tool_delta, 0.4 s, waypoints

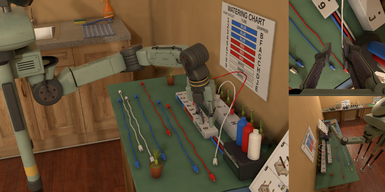R 181 589 997, 19 98 8, 90 -14 -41, 24. Base. Camera 720, -3 44 90, 100 6 0

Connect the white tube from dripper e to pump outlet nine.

R442546514517474471500
